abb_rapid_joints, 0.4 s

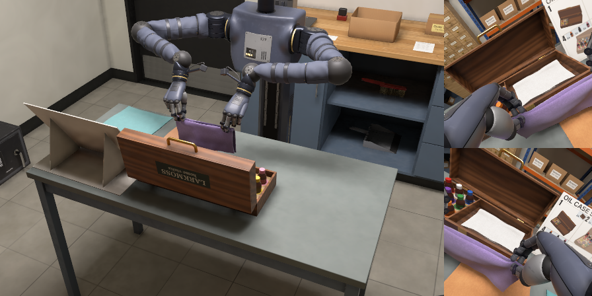R joints 90 50 -95 121 -128 64 -101, 523 -125 958, 2 18 -98, 100 7 3, 2, tips 16 42 123, 24 58 125, 6 59 125, -10 43 56, -22 41 51. L joints 96 38 -102 122 49 -73 100, 509 69 958, 5 -17 -98, -100 -6 -4, 3, tips 16 -41 122, 23 -59 125, 6 -59 124, -10 -43 56, -22 -42 51. Torso joints 670. Base. Camera 1839 814 1885, -72 -42 -56, -49 87 -1
T_ROB_R: MoveAbsJ [89.7,50.4,-94.8,120.8,-127.7,64.2,-100.8], vmax, fine, tool0;
T_ROB_R: g_MoveTo 1.8;
T_ROB_R: Set_thumb [16.2,41.8,122.9];
T_ROB_R: Set_index [24.0,58.0,124.6];
T_ROB_R: Set_middle [6.2,59.2,124.9];
T_ROB_R: Set_ring [-9.7,42.7,56.0];
T_ROB_R: Set_little [-21.8,41.4,51.2];
T_ROB_L: MoveAbsJ [95.7,38.0,-101.7,121.9,49.0,-72.9,100.1], vmax, fine, tool0;
T_ROB_L: g_MoveTo 2.9;
T_ROB_L: Set_thumb [15.7,-41.4,121.8];
T_ROB_L: Set_index [22.8,-59.3,124.7];
T_ROB_L: Set_middle [5.8,-59.2,124.1];
T_ROB_L: Set_ring [-10.0,-43.0,55.9];
T_ROB_L: Set_little [-21.8,-41.9,51.2];
Set_torso [670.0];
Set_base [0.0,0.0,0.0];

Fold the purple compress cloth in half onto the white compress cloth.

T_ROB_R: MoveAbsJ [88.3,47.0,-94.9,112.1,-126.8,60.5,-104.9], vmax, fine, tool0;
T_ROB_R: g_MoveTo 0.0;
T_ROB_R: Set_thumb [16.9,56.8,116.8];
T_ROB_R: Set_index [22.5,50.3,121.7];
T_ROB_R: Set_middle [5.7,50.1,120.7];
T_ROB_R: Set_ring [-9.9,42.2,56.1];
T_ROB_R: Set_little [-21.5,41.5,51.2];
T_ROB_L: MoveAbsJ [94.7,36.4,-102.7,114.0,49.2,-67.9,95.9], vmax, fine, tool0;
T_ROB_L: g_MoveTo 0.0;
T_ROB_L: Set_thumb [17.0,-53.4,116.8];
T_ROB_L: Set_index [21.7,-52.3,121.7];
T_ROB_L: Set_middle [6.0,-52.8,121.2];
T_ROB_L: Set_ring [-10.3,-42.6,55.8];
T_ROB_L: Set_little [-21.5,-41.9,51.2];
